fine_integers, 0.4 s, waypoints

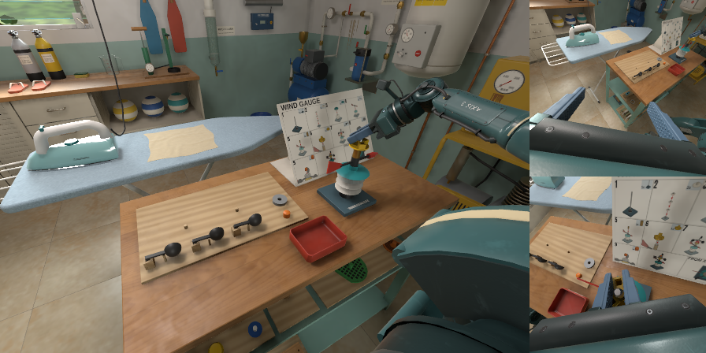R 463 -622 226, 66 28 -70, 39 -92 0, 17. L 370 389 391, 57 -62 -53, -77 -63 -9, 110. Base. Head -35 36. Camera 101 -50 533, 67 -46 -58, -57 -82 0
46295,-62164,22632,-27071,-5563,-11381,1721,37003,38906,39068,22203,-11190,12821,11000,0,0,0,-6093,6232

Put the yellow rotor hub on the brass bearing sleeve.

46289,-62152,22273,-27075,-5535,-11323,0,37011,38908,39063,22205,-11190,12820,11000,-1,-11,0,-6091,6231
